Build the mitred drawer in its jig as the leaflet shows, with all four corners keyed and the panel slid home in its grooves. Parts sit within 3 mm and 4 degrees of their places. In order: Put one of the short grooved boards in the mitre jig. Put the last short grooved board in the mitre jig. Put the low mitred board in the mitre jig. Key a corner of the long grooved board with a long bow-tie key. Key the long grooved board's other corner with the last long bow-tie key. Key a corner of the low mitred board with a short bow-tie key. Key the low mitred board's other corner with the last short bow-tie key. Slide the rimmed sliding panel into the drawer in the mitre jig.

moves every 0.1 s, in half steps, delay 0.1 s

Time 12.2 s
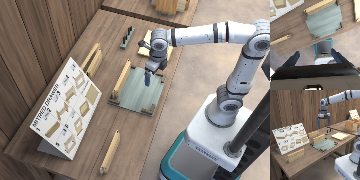C554 R526746449500600501557500582110e618673440

hold
B501500502
B502500508
B504500518
B506500531
B509500543
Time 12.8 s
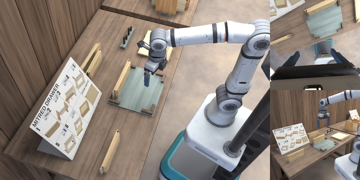C554 R525746447499600501555500583110e616673441

R499500497 B511501554
B513501564
B515501575
B517502584
B518502593
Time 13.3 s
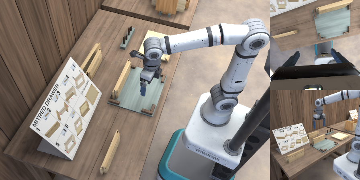C554 R518746432499600500541500591110e609673441

R500500500 B519503601
B522504609
R497502496500498500500 B523505613
B521503612
B522505616
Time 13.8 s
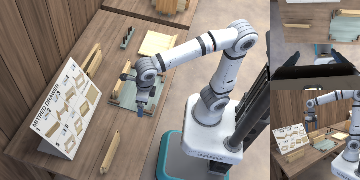C554 R514746405499600500512500599110e598673440

B524509609
B518503600
B516504598
B519511584
B517508576
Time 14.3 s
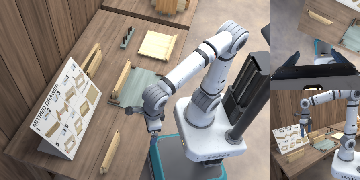C554 R518747370499600500478500597110e587673433

B516506576
B519511569
B517510559
R496502503 B513506552
R507490517497502501500 B514509548
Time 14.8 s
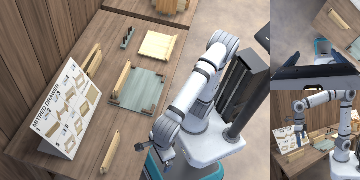C554 R530746352499600499454500589110e580673427

B513510538
B510508530
B500500500
R497498505 B500500501
B500500501
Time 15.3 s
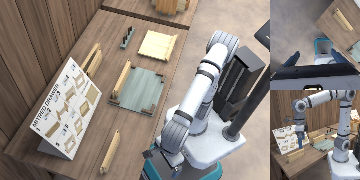C554 R533746346499600500451500587110e579673425

hold
hold
hold
hold
hold
hold
hold
B500500500
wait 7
R495500502 B499500498
R491498504 B496500491
R485498510500502500500 B494499482
R489498512 B501500502
R499500502
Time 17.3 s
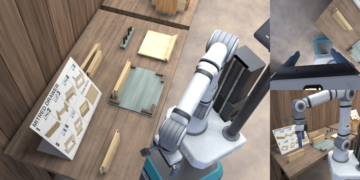C554 R531746349499600500453500588110e580673426

R500504491500498500460
R499500502500500500460 B500500500
R499498502500500500460
R499500497500500500460
R500500500500500500460
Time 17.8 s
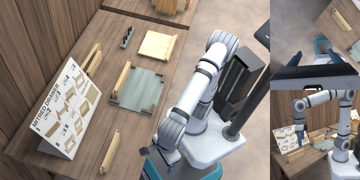C554 R530746348499600500452500588089e580673426

R501500503500500500466
hold
R500498500
hold
hold
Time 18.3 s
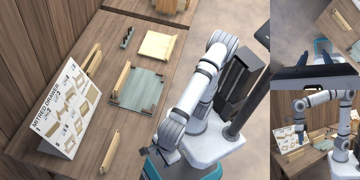C554 R530746348499600500452500588046e580673426

B495500500
B484500500
B474500500
R505498503 B471500501
B476500501
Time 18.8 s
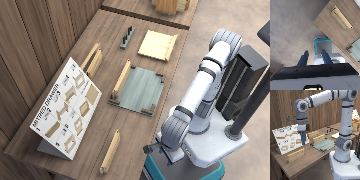C554 R537746352499600500452500588046e588673430

hold
hold
hold
hold
hold
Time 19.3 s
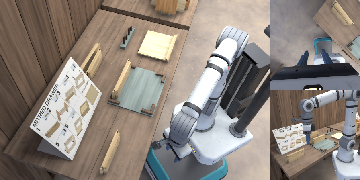C554 R541746354499600500452500588046e590673431

hold
R492506502500508500500 B500500500
R482516508500520500500
R466528513500536500500
R454540518500548500500
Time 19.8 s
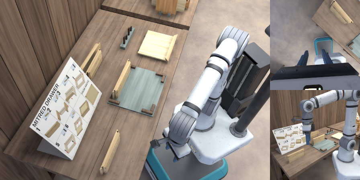C554 R538748355499600500461500592046e589673430

R445546522500558500500
R441550525500562500500
R439552524502564501500
R439552524502564501500
R438550523500564500500
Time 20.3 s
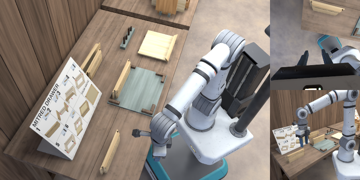C554 R523761361500600501515499599046e582673424

R439550524500564500500
R439552524502564501500
R439552524501564503500
R439550524499564502500
R439550524500564500500
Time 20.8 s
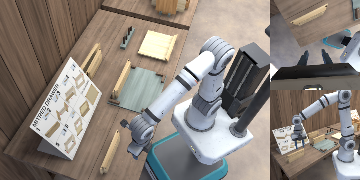C554 R507775367500600500568500573046e571676418

R439550524502564501500
R439552521501564503500
R440550522499564502500
R439550524500564500500
R439550524502564501500
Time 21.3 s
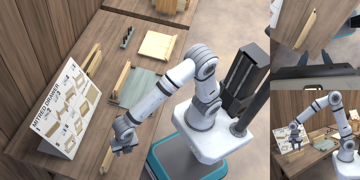C554 R490789373501600500597499522046e556681413

R440550522502562501500
R448544520499554502500
R458536518499544502500
R471524512501530503500
R483514507502518501500
